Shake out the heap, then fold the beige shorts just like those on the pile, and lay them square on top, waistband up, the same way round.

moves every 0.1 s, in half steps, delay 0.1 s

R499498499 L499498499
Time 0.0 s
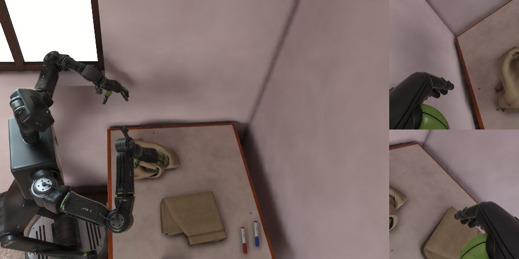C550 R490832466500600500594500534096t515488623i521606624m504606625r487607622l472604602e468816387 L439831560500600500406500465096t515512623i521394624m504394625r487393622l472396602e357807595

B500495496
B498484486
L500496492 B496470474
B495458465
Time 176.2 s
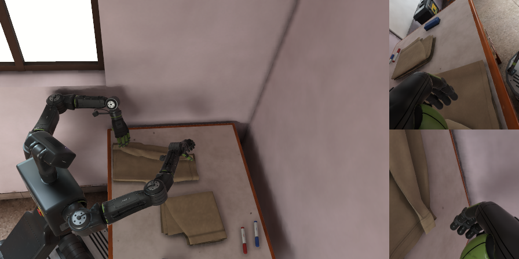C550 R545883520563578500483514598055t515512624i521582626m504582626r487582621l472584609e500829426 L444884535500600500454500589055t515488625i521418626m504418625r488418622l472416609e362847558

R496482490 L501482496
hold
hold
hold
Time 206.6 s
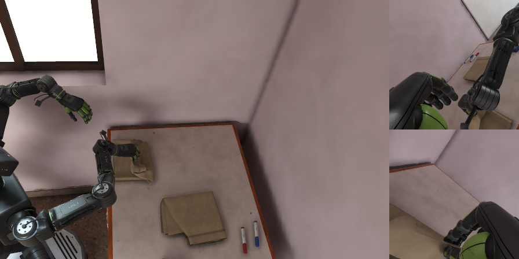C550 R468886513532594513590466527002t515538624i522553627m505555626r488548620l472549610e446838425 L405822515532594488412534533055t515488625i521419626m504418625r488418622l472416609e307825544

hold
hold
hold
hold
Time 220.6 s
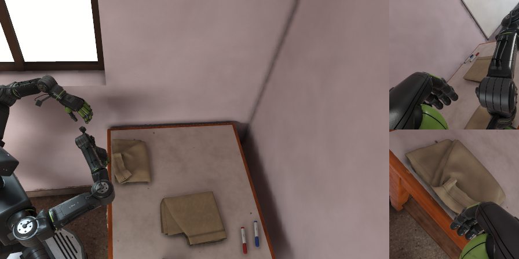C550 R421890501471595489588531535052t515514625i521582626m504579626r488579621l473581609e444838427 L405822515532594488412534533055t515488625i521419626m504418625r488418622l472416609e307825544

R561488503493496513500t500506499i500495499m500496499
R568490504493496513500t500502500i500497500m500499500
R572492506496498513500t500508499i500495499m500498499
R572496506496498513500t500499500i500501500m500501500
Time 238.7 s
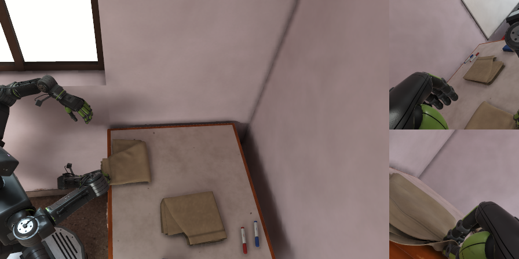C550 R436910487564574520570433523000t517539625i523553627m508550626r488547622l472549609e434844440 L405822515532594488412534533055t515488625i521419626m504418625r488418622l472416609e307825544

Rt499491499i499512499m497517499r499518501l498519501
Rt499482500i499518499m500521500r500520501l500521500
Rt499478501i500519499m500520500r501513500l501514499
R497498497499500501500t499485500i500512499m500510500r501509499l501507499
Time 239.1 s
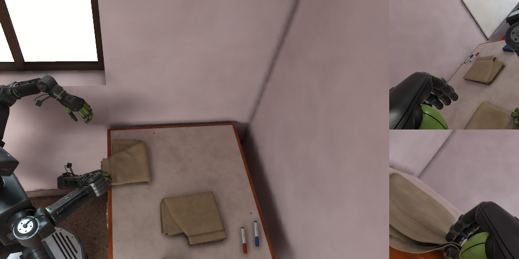C550 R435910487564574520571433522016t516533624i521563626m504564625r487563623l471566611e434844440 L405822515532594488412534533055t515488625i521419626m504418625r488418622l472416609e307825544

R487498493t500496500i500503500m500503500r500506499l501505499e493494510
R479498491500498503500i500499500m500499500e482484516
R473496491500496503500r500502500e481480517
R471496489e481484517
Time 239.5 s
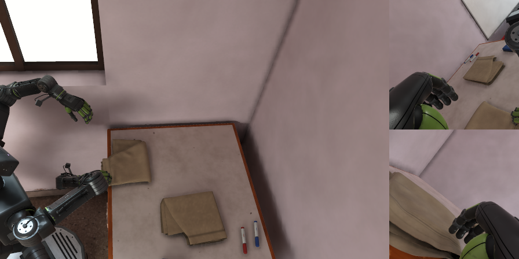C550 R433910487563575520572434522039t515520624i521573625m504573625r487573622l472574609e433843441 L405822515532594488412534533055t515488625i521419626m504418625r488418622l472416609e307825544

R471496486499498504500e479486516
R474496489499496504500e487486510
R477492489496496507500
R479488488496498510500
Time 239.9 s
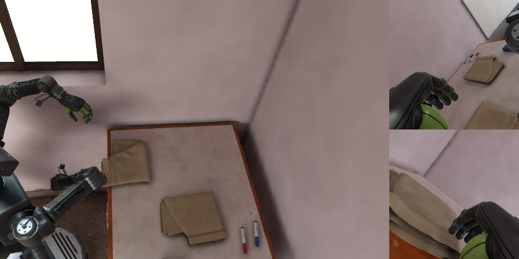C550 R427909485560577521573436525037t515521624i521573625m504573625r487573622l473575609e429839444 L405822515532594488412534533055t515488625i521419626m504418625r488418622l472416609e307825544

R480484489496498513500e517498485
R483480492496498513500e519496483
R486480492496498510500e517492485
R489478492497496509500e514492486
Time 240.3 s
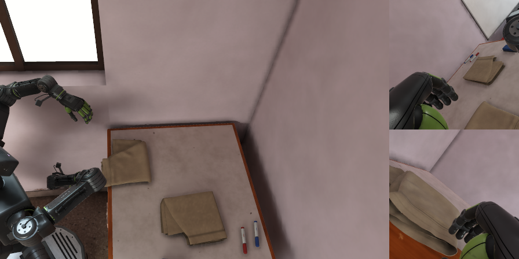C550 R422907483553582520578443528037t515521624i521573625m504573625r487573622l473575609e432838442 L405822515532594488412534533055t515488625i521419626m504418625r488418622l472416609e307825544

R491478492497498509500
R493480493497498509500
R496486496
hold
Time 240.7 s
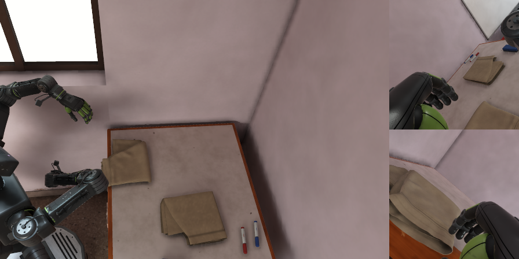C550 R419903482547586518581450531037t515521624i521573625m504573625r487573622l473575609e435835439 L405822515532594488412534533055t515488625i521419626m504418625r488418622l472416609e307825544

hold
R503486500497502506500t500496500i500504500m500504500r500504500l500504500 L502514504502494504500t500495500i500504500m500505500r500504500l500504500
R506474500495502511500 L506530511500488508500t500490499i500505499m500503499
R507470498495502514500r500504500 L509536514500486511500t500496500i500504500m500504500
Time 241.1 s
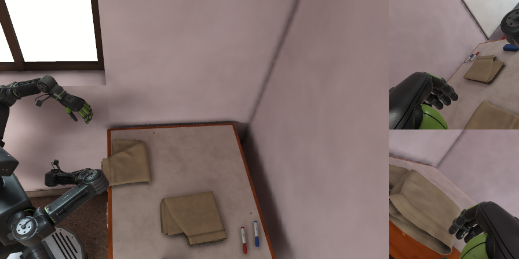C550 R419901482545588517582452531038t515520624i521573625m504573625r487574622l473576609e435834438 L405824515531594489411533532053t515487625i521420626m504419625r488419622l473417609e307825544

R507470498495502514500 L510538515500486511500t501489498i500507499m500504499
R508468500496502516500 L510540515502486513500t500502500i500500501m500501500
R508468500495502517500 L509542517502486513500i500499500
R510470498493502519500e516476469 L510546518502484513500m500499501
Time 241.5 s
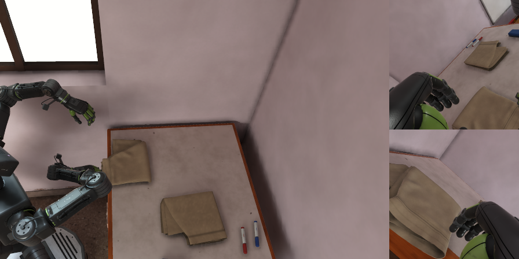C550 R421895482535593513587463532045t515517624i521577625m504577625r487577622l473579609e440829431 L407833520524597492406525522038t516478624i521426625m504424625r488422622l472420609e308826544

R511472500493502519500 L510548521500482514500
R513474501493502519500 L512550522502482516500
R517474502493502519500 L512552522502480516500
R520474502495502520500 L512552522502480516500e514500500
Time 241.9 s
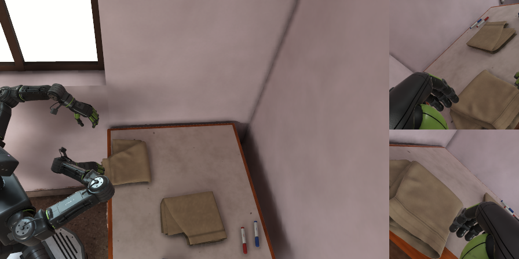C550 R422889482521597507592477532045t515517624i521577625m504577625r487578622l473579609e444825424 L409844525514599495401514509045t515483624i521424625m504423626r488422622l472420609e310828544

R518474501493504521500 L512552522502482516500e518496498
R518476501493504519500 L512550522503482514500
R520480502493502519500 L510550521502482513500
R521482504493502519500 L510546521500482514500
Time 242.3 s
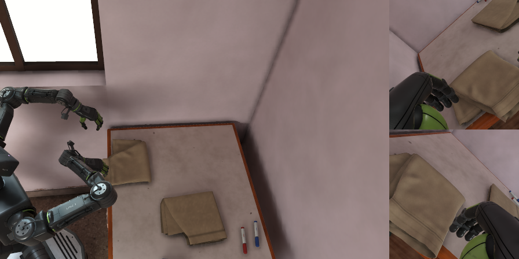C550 R426884483506600502595494530045t515517624i521577625m504577625r487578622l473579609e448824417 L411856531503600497400503495045t515483624i521424625m504423626r488422622l472420609e314828544

R521484504495502517500 L510544518500484514500
R520486502496502516500 L510542518502486513500
R520488502496502516500 L509538517502486510500
R518490501495502514500 L507536515502486510500
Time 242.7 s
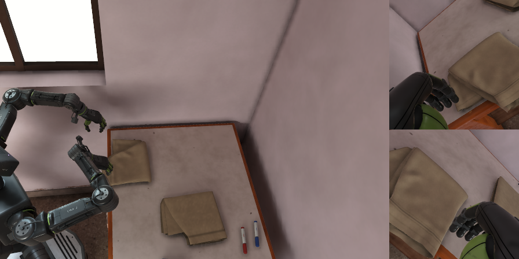C550 R430881484492600498595508529045t515517624i521577625m504577625r487578622l473579609e450824413 L413866536493600497402492482045t515483624i521424625m504423626r488422622l472420609e319830544

R517492502496502513500 L506534514502488510500
R510496501 L504520507502492507500
hold
R498498496
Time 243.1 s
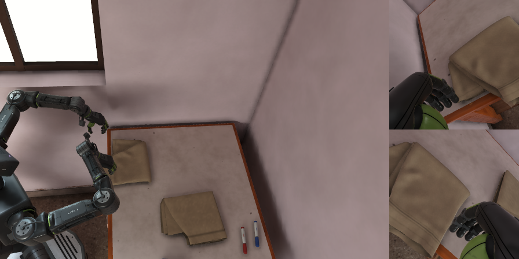C550 R433880485483598495595518527045t515517624i521577625m504577625r487578622l473579609e451825411 L415874539486599496405486474045t515483624i521424625m504423626r488422622l472420609e323831544

hold
hold
hold
B502498499
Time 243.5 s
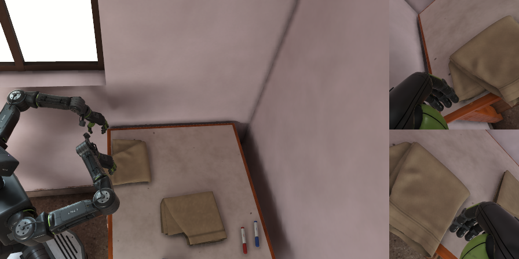C550 R433880485483599495595517527045t515517624i521577625m504577625r487578622l473579609e451825411 L415873539486599497405486473045t515483624i521424625m504423626r488422622l472420609e323831544

B510491496
B520481493
B529472489
B536466486
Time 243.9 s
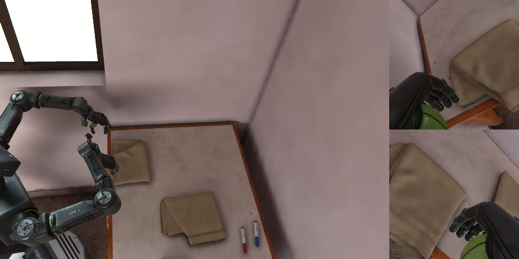C550 R438879483484599495595516526045t515517624i521577625m504577625r487578622l473579609e457825409 L420873538487599497404487474045t515483624i521424625m504423626r488422622l472420609e330831543

B541461484
B543459484
B543460484
B539463485
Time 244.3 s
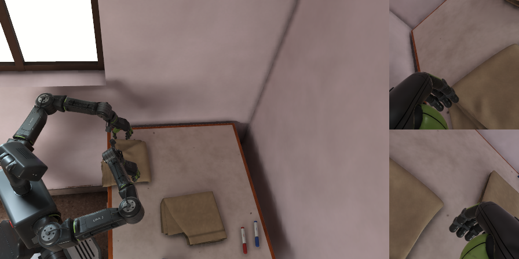C550 R467880477483598496596518522045t515517624i521577625m504577625r487578622l473579609e480825402 L452874532486599497403486479045t515483624i521424625m504423626r488422622l472420609e360831542

B532469488
B525477491
B515487494
hold
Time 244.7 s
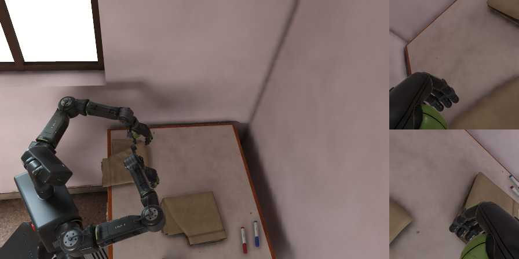C550 R490880470483598497597518518045t515517624i521577625m504577625r487578622l473579609e499825395 L477874526486599498403485483045t515483624i521424625m504423626r488422622l472420609e384831540

hold
hold
hold
hold
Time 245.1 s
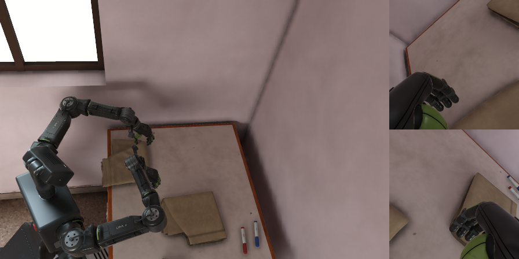C550 R489879470483599497597517518045t515517624i521577625m504577625r487578622l473579609e501825395 L477873526486599498402486483045t515483624i521424625m504423626r488422622l472420609e386831540

hold
R500498497
hold
hold
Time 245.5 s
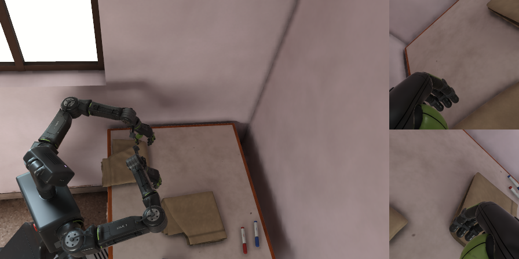C550 R491880470483598497597517518045t515517624i521577625m504577625r487578622l473579609e501825395 L478874526486599498402486483045t515483624i521424625m504423626r488422622l472420609e387831539

hold
R497502514497500500500 L499504513496498499500
R498506531494498500500 L498512528490498499500
R495508540493498499500 L495518537487498499500
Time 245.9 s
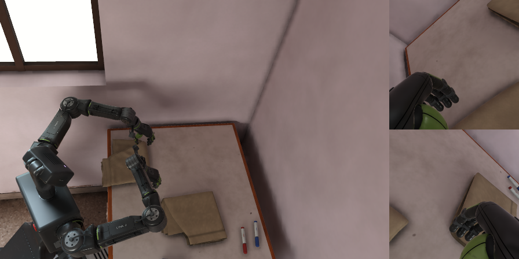C550 R491880471483598496597517518045t515517624i521577625m504577625r487578622l473579609e500825396 L478874527486599497402486483045t515483624i521424625m504423626r488422622l472420609e386831540

R494510541493498499500 L492518537487496499500
R494512541493496499500 L494520535487496499500
R495514540493496499500 L497522535487496499500
R497518541492498500500 L495526534486496497500
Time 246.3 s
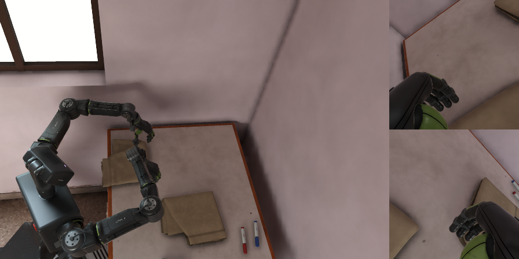C550 R490883480484598490597518519045t515517624i521577625m504577625r487578622l473579609e497827407 L477878535487598486403485482045t515483624i521424625m504423626r488422622l472420609e384836541

R495522543492498500500 L495530534486494497500
R495522543491498497500 L496532533486496497500
R498524540491498497500 L498532528487496496500
R499526535493498499500 L499534524490496499500
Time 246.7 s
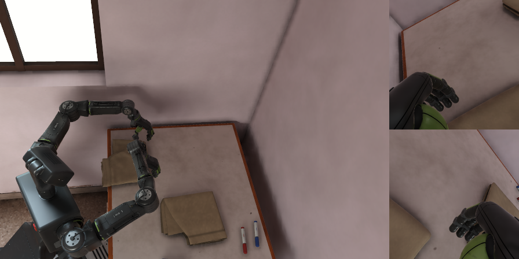C550 R489887490484597482596519519045t515517624i521577625m504577625r487578622l473579609e490830419 L476885543489596475403484481045t515483624i521424625m504423626r488422622l472420609e383841542

R498526531494498500500e471536544 L498534520493498499500
R498528528494498500500e474548536 L499534516493500499500
R499530527494498500500e470544537 L499534516493498499500
R500530523494498500500e470532532 L499532513494498497500
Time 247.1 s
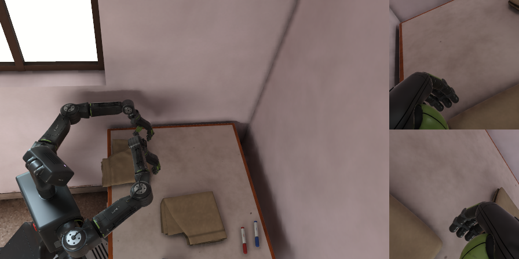C550 R489894498484596476596520519045t515517624i521577625m504577625r487578622l473579609e484837428 L476893548491594468403484481045t515483624i521424625m504423626r488422622l472420609e383846541

R499528518496498499500 L499530510494500497500
R499514510 L500516503
R500504500499500499500 L500504497
hold
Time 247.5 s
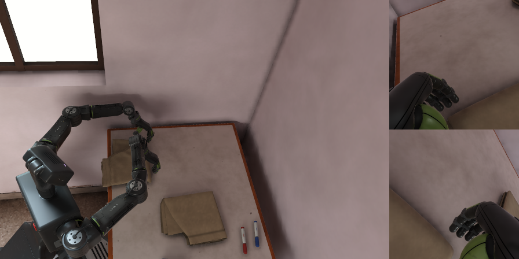C550 R489900502485595472596521520045t515517624i521577625m504577625r487578622l473579609e479842434 L476900550492593463403484481045t515483624i521424625m504423626r488422622l472420609e384850541

R498496496
hold
hold
R501506499 L501504499
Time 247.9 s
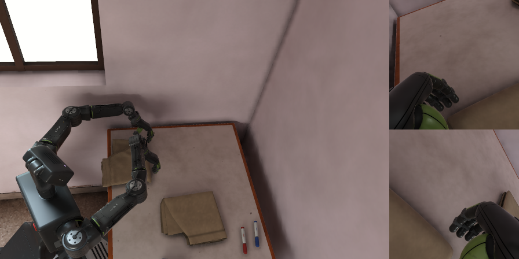C550 R489899502485595472596521519045t515517624i521577625m504577625r487578622l473579609e479842434 L476900550492593464403485481045t515483624i521424625m504423626r488422622l472420609e384850541

R506514500 L506512500
R508518500 L508518500
R508520500501500501500 L511520500500498500500
R507520498e496526504 L510520498
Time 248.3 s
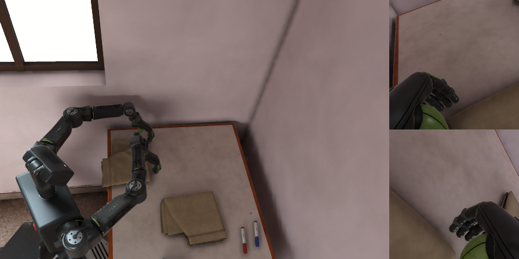C550 R490902503485595472596521520045t515517624i521577625m504577625r487578622l473579609e478844434 L477903551492593464403484481045t515483624i521424625m504423626r488422622l472420609e386852540

R507520498e494530503 L508520500
R507520498 L508518500
R506516500501500499500 L507514498
hold
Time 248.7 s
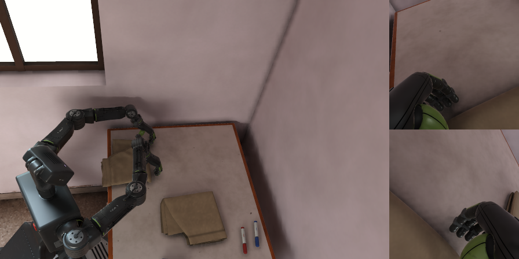C550 R492907503484595472596521520045t515517624i521577625m504577625r487578622l473579609e478849434 L480908551493593463403484480045t515483624i521424625m504423626r488422622l472420609e389854539

R500500497
L500496497
hold
L500498497
R500500497 L500500497
